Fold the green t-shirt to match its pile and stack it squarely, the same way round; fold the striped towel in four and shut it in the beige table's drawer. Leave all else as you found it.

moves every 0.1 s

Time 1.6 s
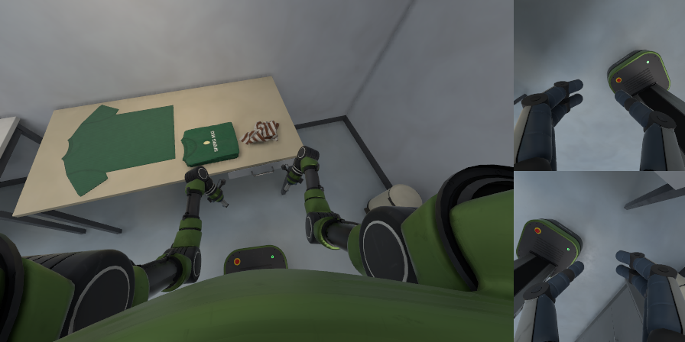C562 R547728347500600500569500573044t500469645i512531647m488531647e555653275 L450728323500600500585500448045t500531645i512469647m488469647e443656248 E493562

R499475516500524500500t500520494i500483496m500483496 L487475508500476500500t500481495i500515497m500515497
R499474517501524500500t500506499i500496499m500496499 L486475508500476500500t500494499i500505499m500505499
R499474516501523500500t500494502i500503501m500503501 L486474509501477500500t500506502i500497501m500497501
R499473517501524500500 L486473510501477500500
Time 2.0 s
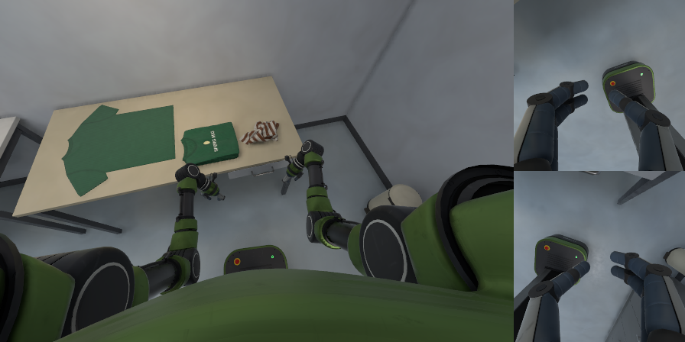C562 R547719353500600500586500551033t500475644i512525646m488525646e556653276 L446719326500600500596500473034t500525645i512474646m488474646e443656246 E493562

R500473517500524500500 L485473510500477500500
R500472518500524501500 L485472510500476500500
R500472517500523501500 L485472510500476500500
R499472518500523501500i500501500m500501500 L485472509500476500500
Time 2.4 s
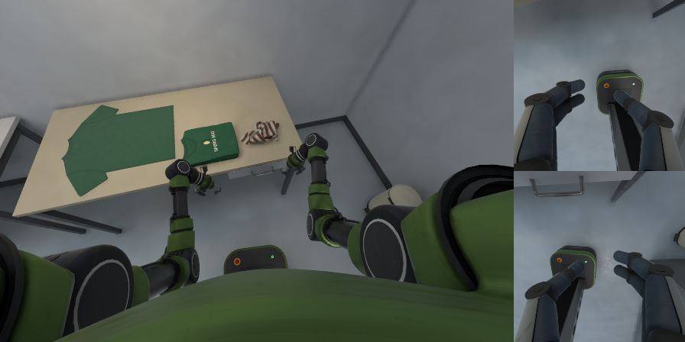C562 R546710359500600500597500526041t500470646i512528647m488528647e556652277 L441710330500600500600500500042t500530646i512471647m488471647e442656246 E493562

R499472517500524500500 L485472509500476500500
R499472518500524500500 L485473509500476500500
R499472517501524500500 L486473509501476500500
R499472517501524500500 L486473509501477500500
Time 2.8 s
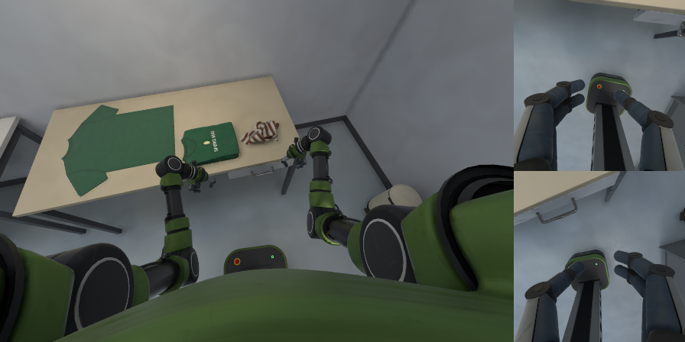C562 R546701365500600500600500498042t500470646i512529647m488529647e557652279 L436701333500600500596500528042t500530646i512471647m488471647e442656246 E493562

R499473516501524500500 L486473509500477500500
R500474516500523500500 L486474509500477500500
R500475516500523500500 L487475509500476500500
R500476515500523500500 L488476508500476501500
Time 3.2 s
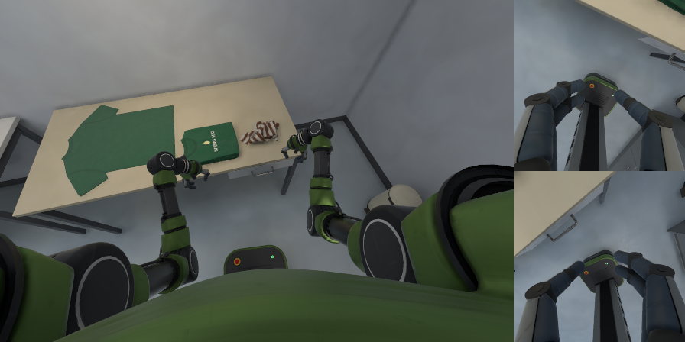C562 R546693371500600500596500472042t500470646i512529647m488529647e556651281 L432693337501600500585500552042t500530646i512471647m488471647e441656247 E493562

R499477515501524500500 L488477508500476501500
R499478513501524500500 L488478507500476501500
R499479512501524500500 L489480507501476500500
R499481511500524500500 L490481506501476500500
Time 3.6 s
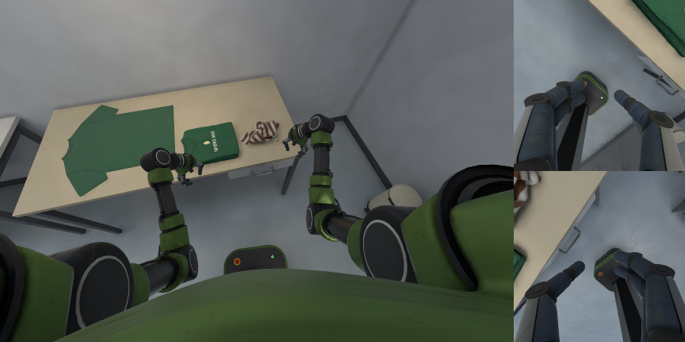C562 R546686376500600500584500447042t500470646i512529647m488529647e556651282 L428686339500600500568500574042t500530646i512471647m488471647e441656248 E493562

R500482511500524500500 L491483506501477500500
R500484510500523500500 L492484505500477500500
R500485508500523500500 L493486504500477500500
R500488507501523500500 L494487503500476500500
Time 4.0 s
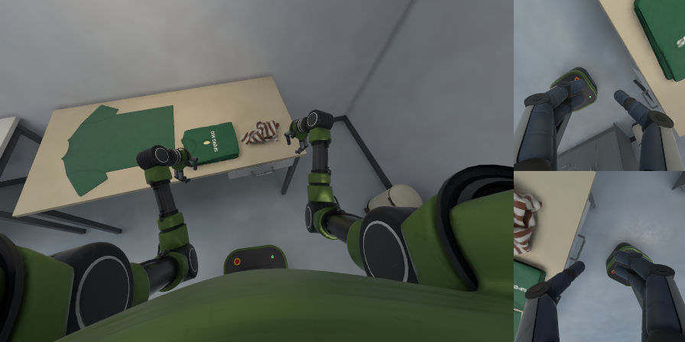C562 R546681379500600500567500426042t500470646i512529647m488529647e555650283 L425681341500600500546500589042t500530646i512471647m488471647e441656248 E493562

R500490505501524500500 L495490502500476501500
R500492504501524500500 L496492502500476501500
R500494502500524500500 L498494501500477500500
R500496501500519500500 L499496500500481500500
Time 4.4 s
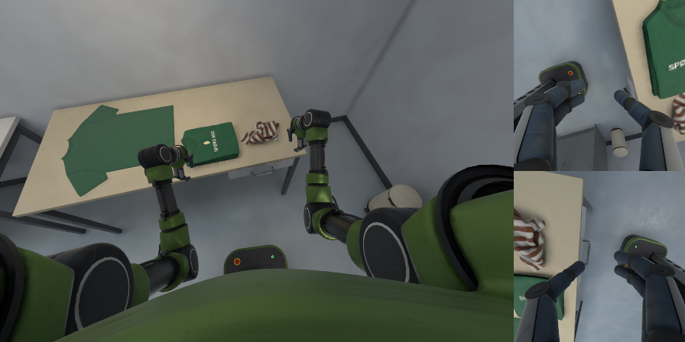C562 R546678381500600500544500410042t500470646i512529647m488529647e554651283 L424678342500600500520500598042t500530646i512471647m488471647e441656248 E493562

hold
hold
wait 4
R500499498
R500499497 L500499498
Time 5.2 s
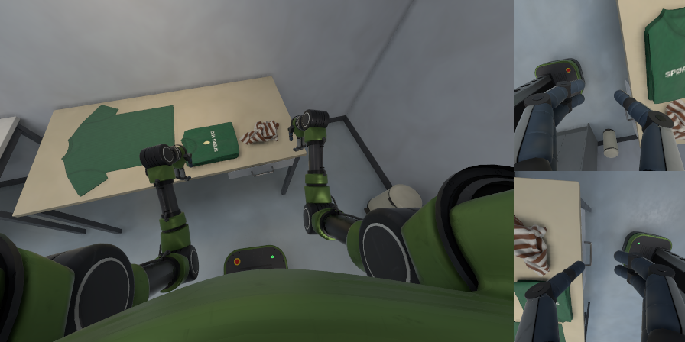C562 R546678381500600500539500408042t500470646i512529647m488529647e554651283 L424678342500600500513500599042t500530646i512471647m488471647e441656248 E493562

hold
hold
hold
hold
B501502500
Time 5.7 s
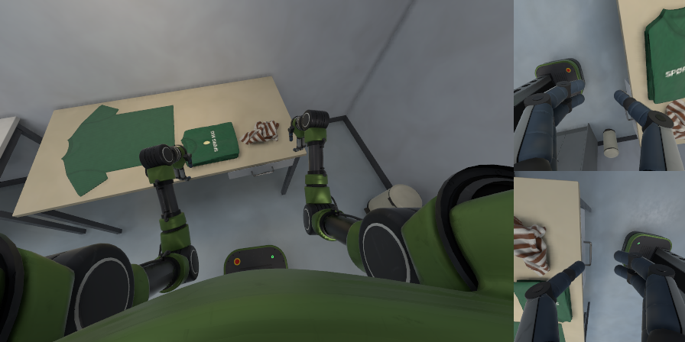C562 R546678380500600500539500408042t500470646i512529647m488529647e554651282 L424678342500600500513500599042t500530646i512471647m488471647e441656247 E493562

B502506500
B504512501
B506519502
B508526502
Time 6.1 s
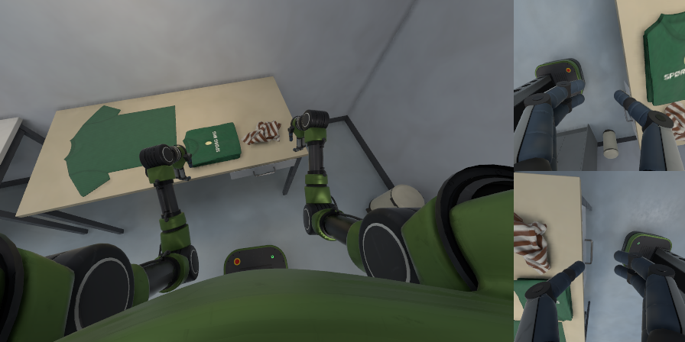C562 R545678381499600500539501408042t500470646i512529647m488529647e552651283 L423678342500600500513500599042t500530646i512471647m488471647e440656248 E493562

L496501499 B510532502
B512538503
B513543504
B515548504
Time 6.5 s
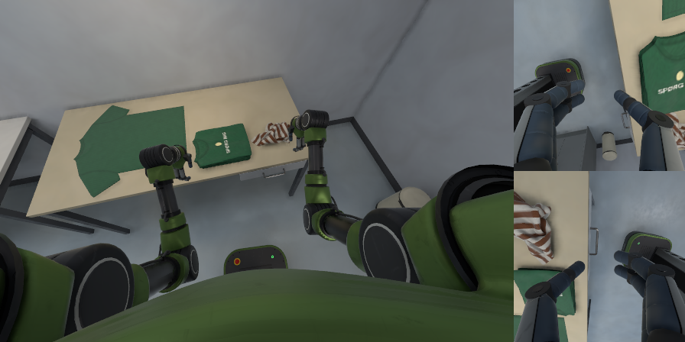C562 R545678381500600500539501408042t500470646i512529647m488529647e553651282 L423678342500600500513500599042t500530646i512471647m488471647e441656247 E493562

B517552504
B518557504
B519561505
B520565505
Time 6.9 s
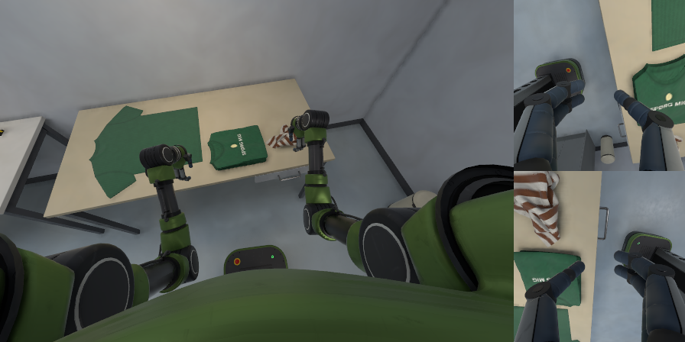C562 R545678381500600500539501408042t500470646i512529647m488529647e553651282 L423678342500600500513500599042t500530646i512471647m488471647e441656247 E493562

B521568506
B521570506
B522571506
B523572505
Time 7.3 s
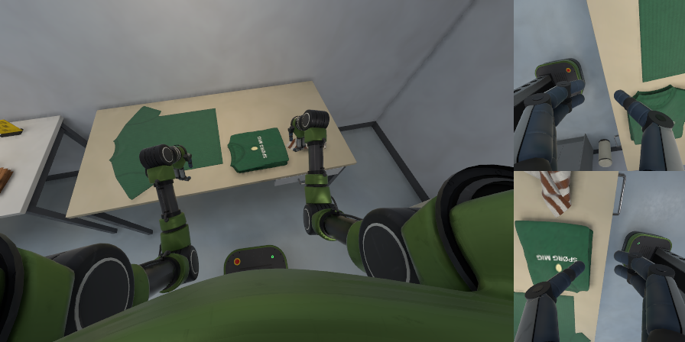C562 R546678380500600500539500408042t500470646i512529647m488529647e554651282 L424678342500600500513500599042t500530646i512471647m488471647e442656247 E493562

B523573506
B523574506
B523573506
B523572505
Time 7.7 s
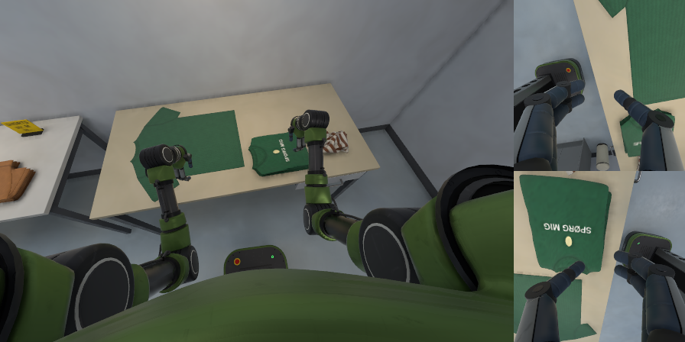C562 R546678380500600500539500408042t500470646i512529647m488529647e554651282 L424678342500600500513500599042t500530646i512471647m488471647e441656247 E493562

B522570506
B521567506
B520564505
B519561504
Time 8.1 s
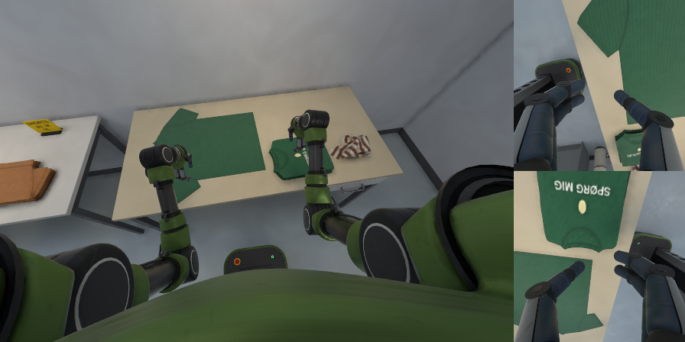C562 R546678380500600500539500408042t500470646i512529647m488529647e554651282 L424678342500600500513500599042t500530646i512471647m488471647e442656247 E493562

B518557504
B516553505
B515548504
B513543503
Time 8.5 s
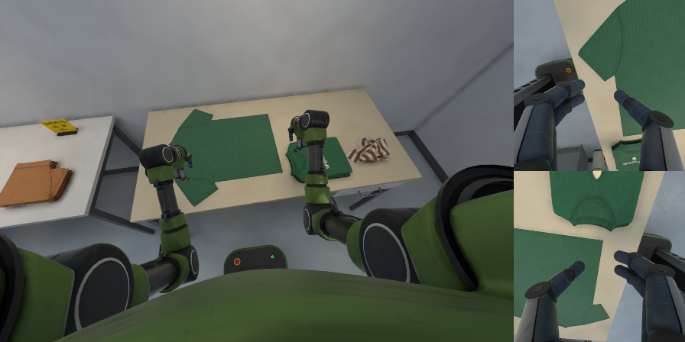C562 R546678380500600500539500408042t500470646i512529647m488529647e554651282 L424678342500600500513500599042t500530646i512471647m488471647e442656247 E493562

B512537503
B510532503
B508526502
B506519501
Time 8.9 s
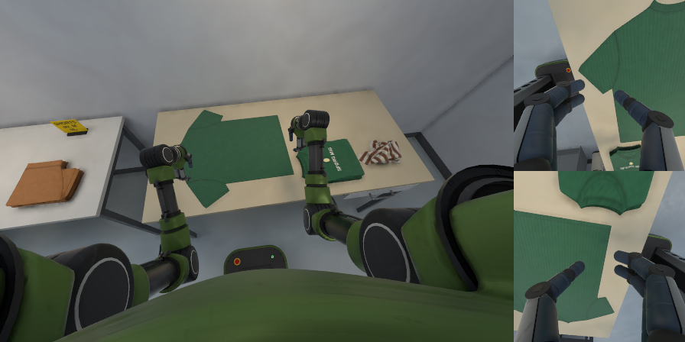C562 R546678380500600500539500408042t500470646i512529647m488529647e555651282 L424678342500600500513500599042t500530646i512471647m488471647e442656247 E493562

B504513501
hold
hold
hold
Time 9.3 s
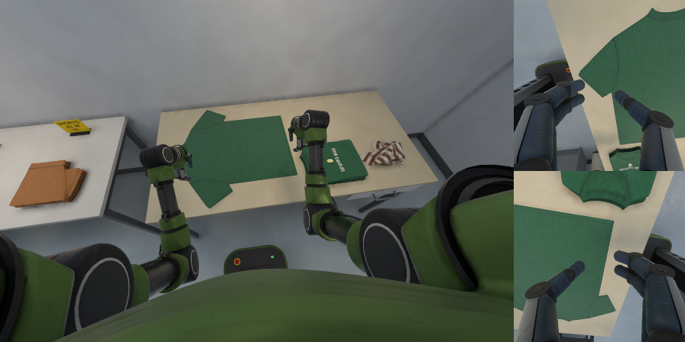C562 R546678380500600500539500408042t500470646i512529647m488529647e555651282 L424678342500600500513500599042t500530646i512471647m488471647e443656247 E493562

hold
hold
hold
hold
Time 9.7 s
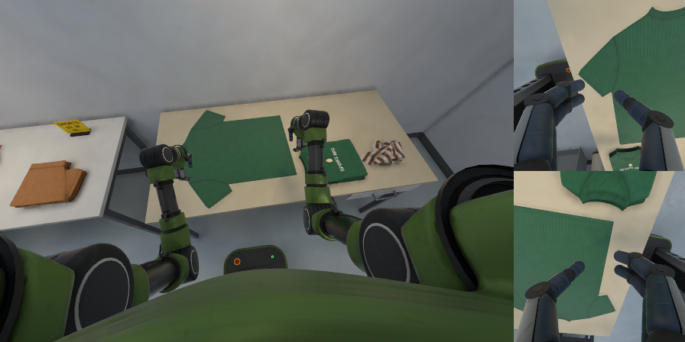C562 R545678381500600500539500408042t500470646i512529647m488529647e553651282 L423678342500600500513500599042t500530646i512471647m488471647e441656247 E493562

hold
hold
hold
E503498
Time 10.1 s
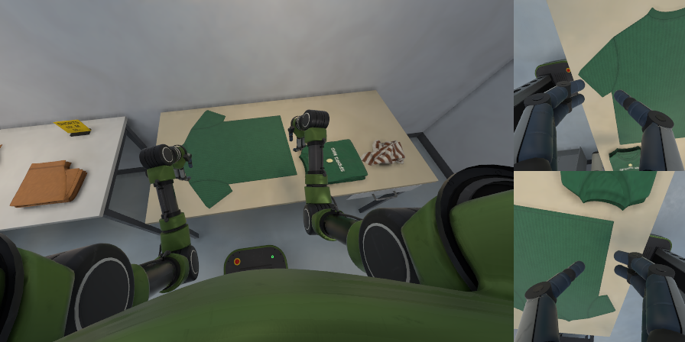C562 R546678380500600500539500408042t500470646i512529647m488529647e554651282 L424678342500600500513500599042t500530646i512471647m488471647e441656247 E493562

E515491
E528483
E532481
hold
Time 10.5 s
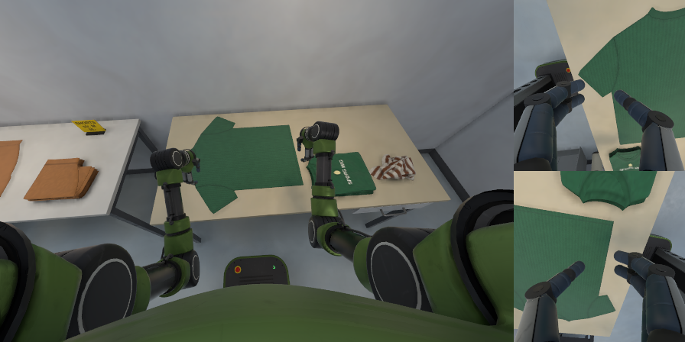C559 R558679375500600500531500405042t500470646i512529647m488529647e558652277 L433679347500600500522500598042t500530646i512471647m488471647e443657251 E498559

hold
hold
hold
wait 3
R500500499 L500500499
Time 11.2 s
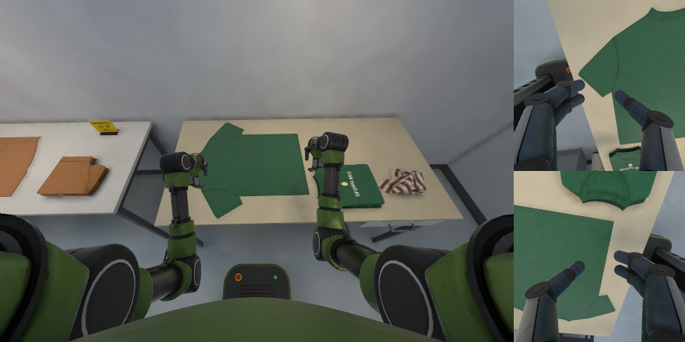C558 R564679373500600500527500404042t500470646i512529647m488529647e560652274 L438680350500600500526500597042t500530646i512471647m488471647e444657254 E500557

R500504499e500505501 L500504499e500505501
R500511499e500511501 L500511499e500511501
R500519499e500519501 L500519499e500519501
R500525499e500524501 L500525499e500524501
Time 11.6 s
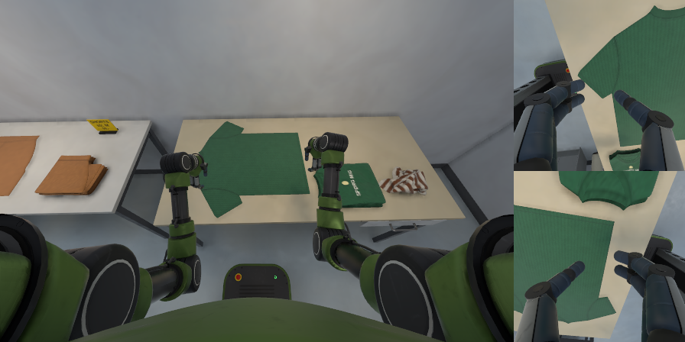C558 R564680373500600500527500404042t500470646i512529647m488529647e560651274 L438680350500600500526500597042t500530646i512471647m488471647e444656254 E500557

R500531499e500527500 L500531499e500527499
R500532499e500528499 L500532499e500528499
R500530499e500528500 L500530499e500528500
R500527499e500527501 L500528499e500528501
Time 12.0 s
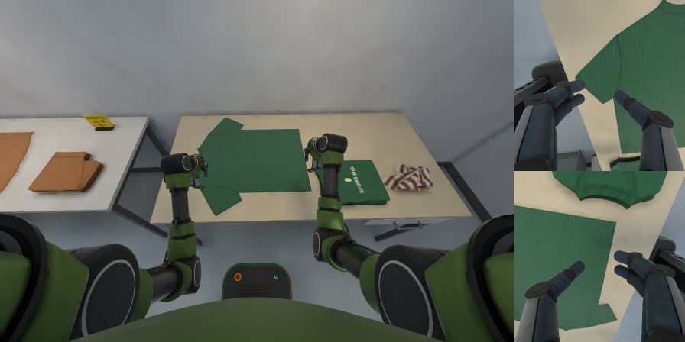C558 R564681373500600500527500404042t500470646i512529647m488529647e560651274 L438681350500600500526500597042t500530646i512471647m488471647e444656253 E500557

R500526499e500527501 L500527499e500527501
R500525499e500526501 L500525499e500527502
R500525499e500526501 L500525499e500527502
R500526499e500527501 L500525499e500527502
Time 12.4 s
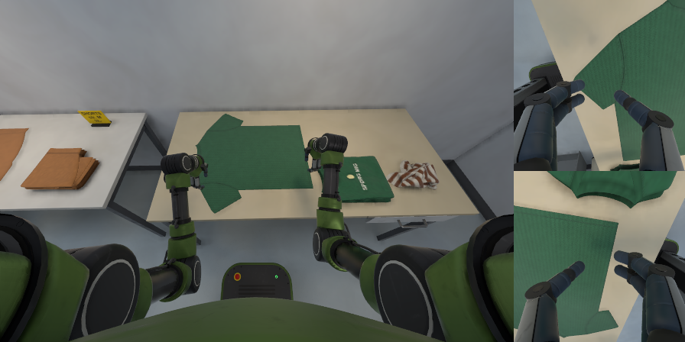C558 R564681373500600500527500404042t500470646i512529647m488529647e560651274 L438681350500600500526500597042t500530646i512471647m488471647e444656253 E500557

R500526499e500527501 L500526499e500527501
R500527499e500527501 L500527499e500527501
R500527499e500527501 L500527499e500527501
R500526499e500527501 L500527499e500527501
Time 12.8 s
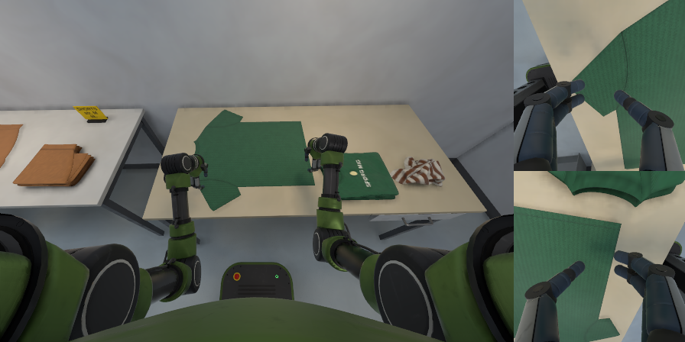C558 R564681373500600500527500404042t500470646i512529647m488529647e560651274 L438681350500600500526500597042t500530646i512471647m488471647e444656253 E500557

R500526499e500527501 L500526499e500527501
R500525499e500527501 L500525499e500527502
R500522499e500527502 L500522499e500527503
R500516499e500522503 L500516499e500523504
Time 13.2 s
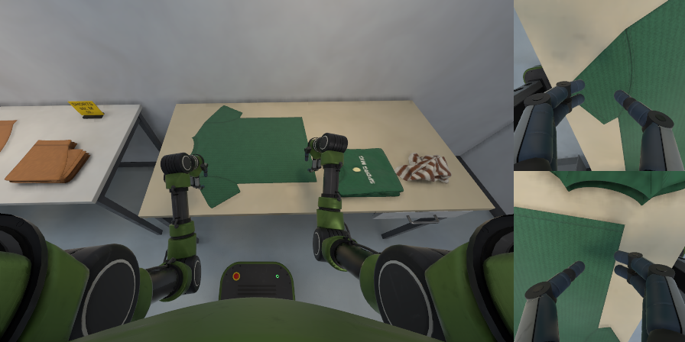C558 R564680373500600500527500404042t500470646i512529647m488529647e560651274 L438681350500600500526500597042t500530646i512471647m488471647e444656253 E500557

hold
hold
hold
hold
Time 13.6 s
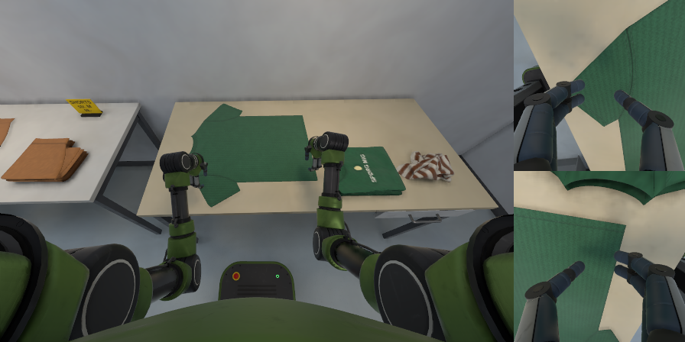C558 R564679373500600501527501404042t500470646i512529647m488529647e560652274 L438679350500600500526500597042t500530646i512471647m488471647e444657254 E500557

R503508498500501500500 L505509493500499500500
R506516498 L509516487
R509523498500502500500 L513523482500498500500
R509524498500502500500 L514524481500497500500
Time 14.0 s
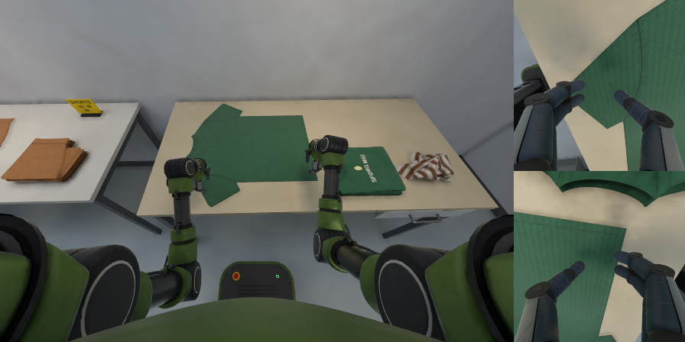C558 R566684372500600500525500403042t500470646i512529647m488529647e560653273 L441684346500600500524500597042t500530646i512471647m488471647e445658249 E500557

R509524498500502500500 L515524480500497500500
R509524498500502500500 L515524480500497500500
R510525498500502500500 L515525480
R509523498500502500500 L514524482501498500500
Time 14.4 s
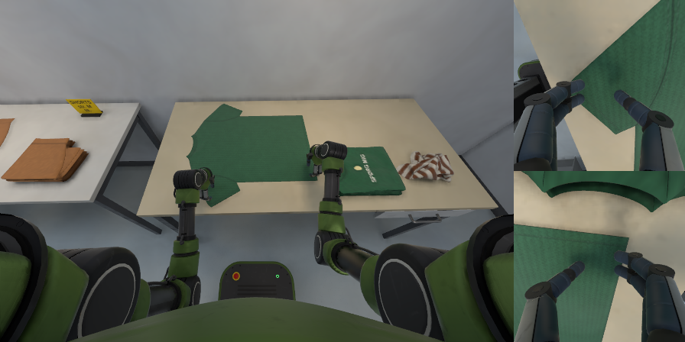C558 R569693372500600500523500403042t500470646i512529647m488529647e560653271 L446693340500600499521500598042t500530646i512471647m488471647e446658240 E500557

R507516498 L510517487
hold
R501502499
hold
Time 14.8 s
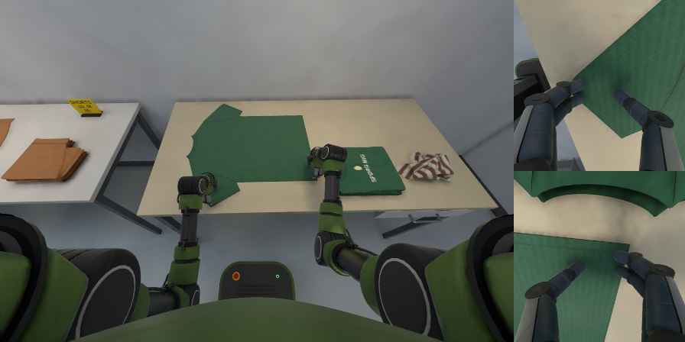C558 R570696372499600500522500402042t500470646i512529647m488529647e561653271 L448696338500600500520500598042t500530646i512471647m488471647e446658236 E500557

L500500499
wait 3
R500499500
hold
hold
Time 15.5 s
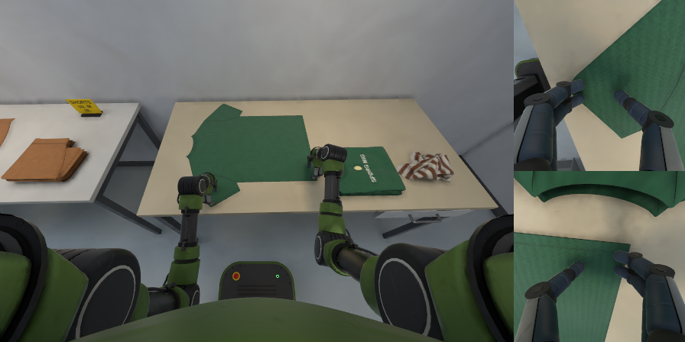C558 R570696372500600500522500402042t500470646i512529647m488529647e561653271 L448696338500600500520500598042t500530646i512471647m488471647e446658235 E500557

R500500499 L500500499
R500502499 L500502499
R500504499 L500504499
R500506499 L500505499
R499506499 L500506499
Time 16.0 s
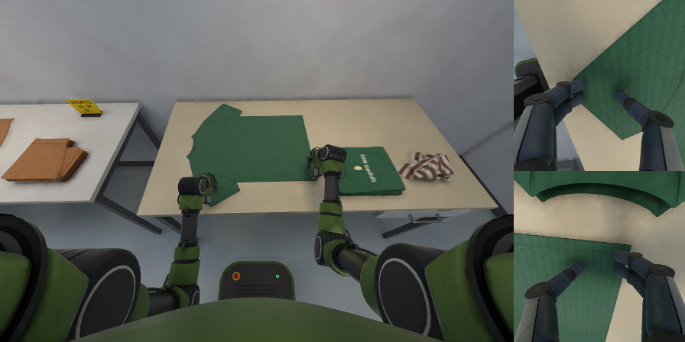C558 R570697372500600500522500402042t500470646i512529647m488529647e561653271 L448697338500600500520500598042t500530646i512471647m488471647e446658235 E500557

R499506499 L500506499
R500505499 L500506499
R500506499 L500506499
R500499499 L500499499
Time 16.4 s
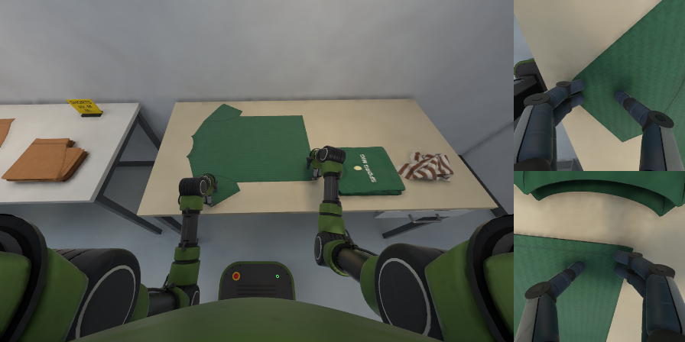C558 R570699373500600500522500402041t500470646i512529646m488529646e561654271 L448698338500600501520499598042t500530646i512471647m488471647e446658235 E500557

hold
hold
hold
hold
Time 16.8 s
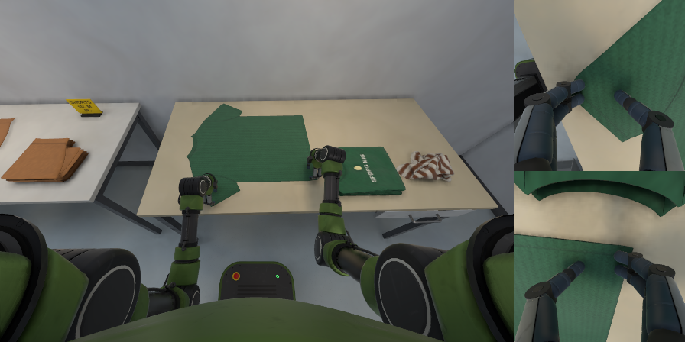C558 R570698372500600500522500402042t500470646i512529646m488529646e561653270 L448698338500600500520500598042t500530646i512471647m488471647e446658235 E500557

hold
Ri500501501 L499500499
R500501500 L499501499t500500499
L500502499
R500502499 L500503499
hold
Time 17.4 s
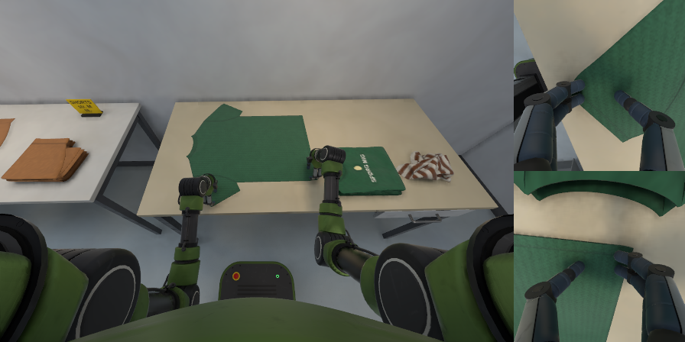C558 R570698372500600500522500402042t500470646i512529647m488529646e561653271 L448698338500600500520500598042t500530645i512471647m488471647e446658235 E500557

hold
R500503500t500504499i500497499m500498499 L500502500t500497500i500503500m500503500
R499503501t500512497i500491498m500491498 L500502501t500486497i500511498m500511498
R499502503t500521493i500483496m500484496 L501502503t500476492i500520495m500520495
